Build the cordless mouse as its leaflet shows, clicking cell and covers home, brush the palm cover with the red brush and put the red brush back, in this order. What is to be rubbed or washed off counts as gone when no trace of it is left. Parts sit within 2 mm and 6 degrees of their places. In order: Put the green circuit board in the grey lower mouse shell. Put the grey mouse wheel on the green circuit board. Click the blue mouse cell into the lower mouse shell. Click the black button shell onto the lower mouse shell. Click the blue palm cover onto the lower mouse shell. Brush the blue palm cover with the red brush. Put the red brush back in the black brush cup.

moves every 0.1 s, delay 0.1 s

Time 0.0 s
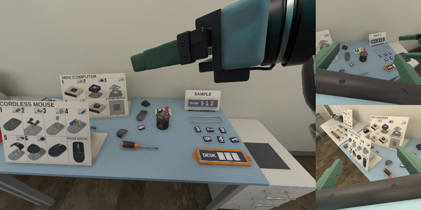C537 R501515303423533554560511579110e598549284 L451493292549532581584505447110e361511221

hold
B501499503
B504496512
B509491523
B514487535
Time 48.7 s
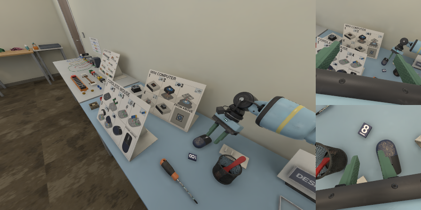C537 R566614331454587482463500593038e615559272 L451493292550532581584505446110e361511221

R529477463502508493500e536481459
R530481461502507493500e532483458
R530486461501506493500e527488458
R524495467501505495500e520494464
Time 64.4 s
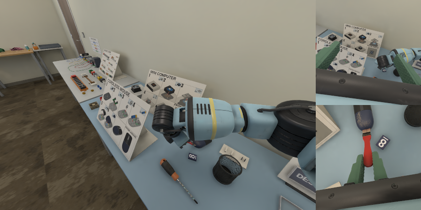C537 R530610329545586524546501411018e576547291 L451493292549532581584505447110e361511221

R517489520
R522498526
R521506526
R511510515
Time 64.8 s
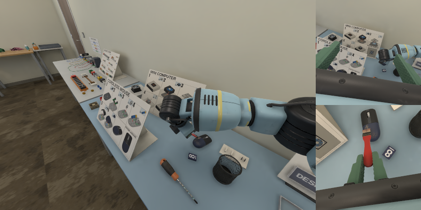C537 R538608339545586523546500411018e580545290 L451493292549532581584505447110e361511221

R498509502
R488505494
R482502491
R481503489
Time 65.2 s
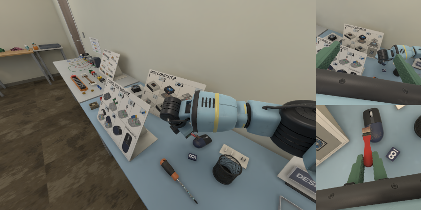C537 R536610339545586524546501411018e578546291 L451493292549532581584505447110e361511221

R481505489
R484506491
R488505493
R494495496
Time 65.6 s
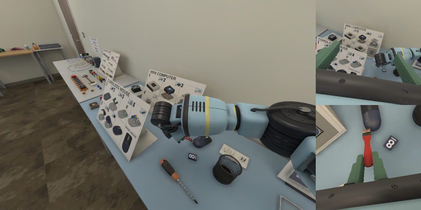C537 R528613334545586524546501411018e572548292 L451493292549532581584505447110e361511221

R500485500
R511483506
R522488512
R528498515
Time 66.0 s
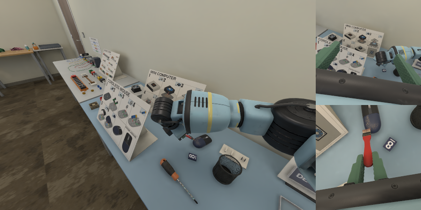C537 R530607336545586524546501411018e574546292 L451493292549532581584505447110e361511221

R527506515
R515510508
R500509500
R487506494
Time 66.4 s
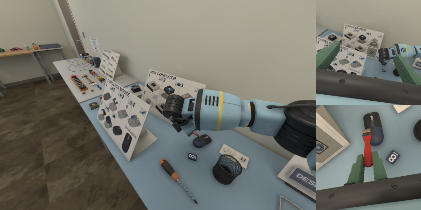C537 R538610340545586524546501411018e579547290 L451493292549532581584505447110e361511221

R482502491
R481502490
R481504489
R484507491e488501502
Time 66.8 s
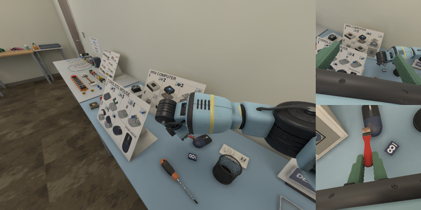C537 R531611336545586524546501411018e576548291 L451493292549532581584505447110e361511221

R487506493
R494495497
R501484500
R512482506
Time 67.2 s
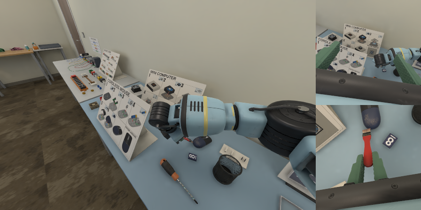C537 R527611334545586524546501411018e572547292 L451493292549532581584505447110e361511221

R521489511
R527499515
R527506515
R515509508
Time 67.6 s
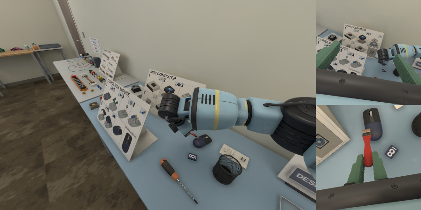C537 R536608339545586524546501411018e577545291 L451493292549532581584505447110e361511221

R500509500
R488506494
R482503491
R481502489
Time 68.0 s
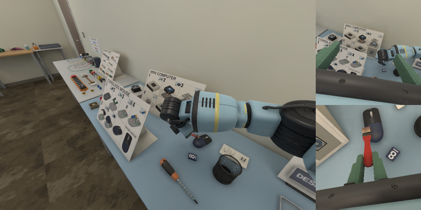C537 R535611338545586524546501411018e577547291 L451493292549532581584505447110e361511221

R481504489
R484506491
R488505493
R498493494
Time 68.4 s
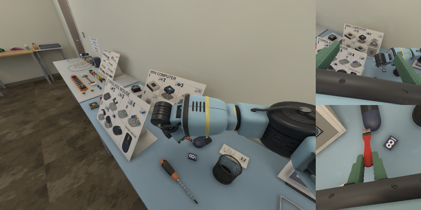C537 R528613334545586524546501411018e572548292 L451493292549532581584505447110e361511221

R507482493
R519484488
R528493483
R530498482
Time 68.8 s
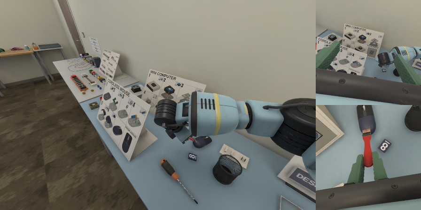C537 R535607329545586524546501411018e581545290 L451493292549532581584505447110e361511221

R527498484e528494491
R517499490
hold
hold
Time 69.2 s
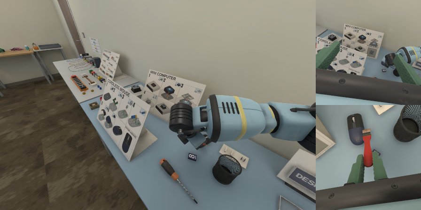C537 R542607325545586524546501411018e589544288 L451493292549532581584505447110e361511221

hold
R496504506
R493509511
R492511507
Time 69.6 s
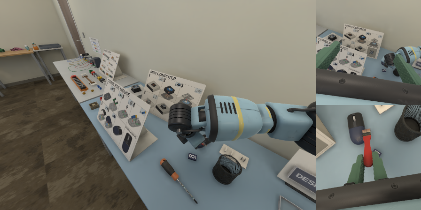C537 R541609327545586524546500411018e587545288 L451493292549532581584505447110e361511221

R492509500
R488507495
R484506492
R484506492
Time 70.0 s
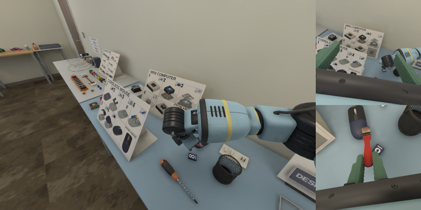C537 R535612326545586524546501411018e582548290 L451493292549532581584505447110e361511221

R487505494499500500500
R493495497
R499485500e498483500
R507483504e504474498
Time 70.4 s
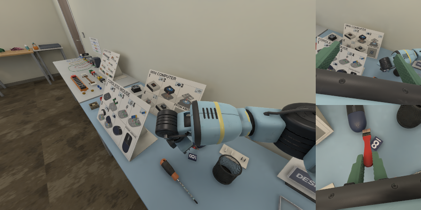C537 R532611324545586523546500411018e579548290 L451493292549532581584505447110e361511221

R514488506
R519499508
R518507509
R509510504
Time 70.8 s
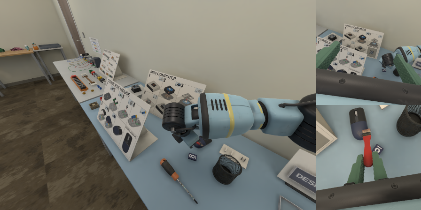C537 R538608327545586523546500411018e583541289 L451493292549532581584505447110e361511221

R498509499
R488507495
R483506493
R484506493
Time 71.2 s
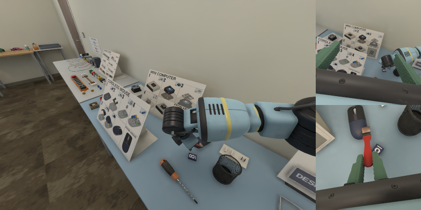C537 R537612326545586523546500411018e583543290 L451493292549532581584505447110e361511221

R487505494
R493495497
R499484501
R505483508
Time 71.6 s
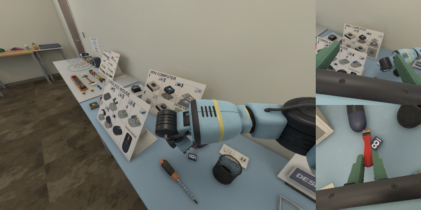C537 R532611324545586523546500411018e578545291 L451493292549532581584505447110e361511221

R510489515
R513498520
R512505521
R505509512
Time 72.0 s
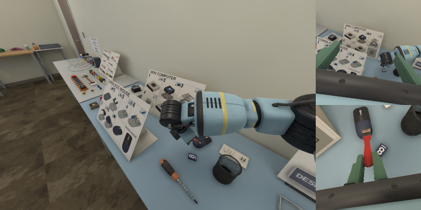C537 R537609332545586523546500411018e581543290 L451493292549532581584505447110e361511221

R497509501
R488508494
R484506491
R484506492
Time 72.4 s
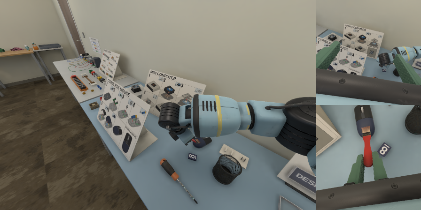C537 R534612331545586523546500411018e579544291 L451493292549532581584505447110e361511221

R487505494
R493496496e494495501
R499486499
R507483504
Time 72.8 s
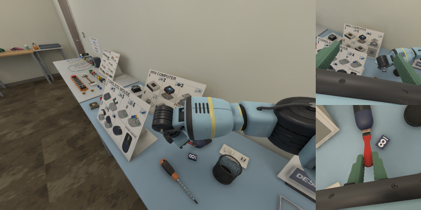C537 R530611329545586523546500411018e575545291 L451493292549532581584505447110e361511221

R515488507
R519498509
R517506509
R509509505
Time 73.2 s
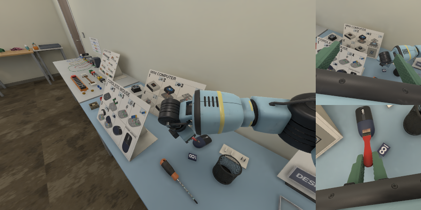C537 R536608332545586523546500411018e580542290 L451493292549532581584505447110e361511221

R498509499
R489507494
R483506492
R483506492
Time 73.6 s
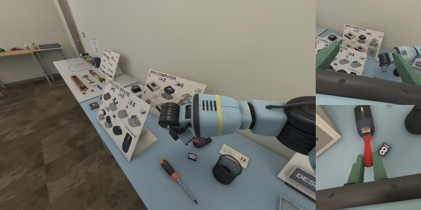C537 R534611331545586523546500411018e579544290 L451493292549532581584505447110e361511221

R487506493
R494496497
R500485500
R507483504
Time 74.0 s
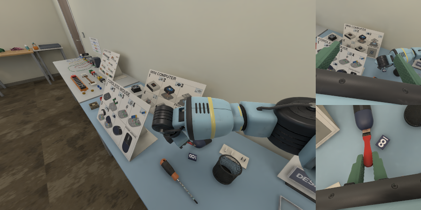C537 R530610329545586523546500411018e575544291 L451493292549532581584505447110e361511221

R514489507
R518498509
R518505509
R509509504
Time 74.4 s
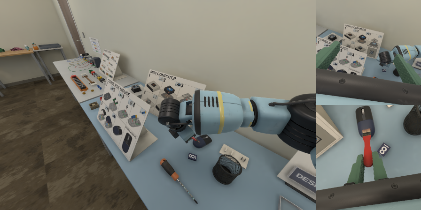C537 R536608332545586523546500411018e579542290 L451493292549532581584505447110e361511221

R498510499
R489508494
R484506492
R483506492
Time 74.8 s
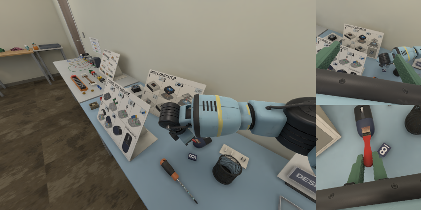C537 R533612331545586523546500411018e578545291 L451493292549532581584505447110e361511221

R487505493
R495494495
R503483497e503487499
R515484495
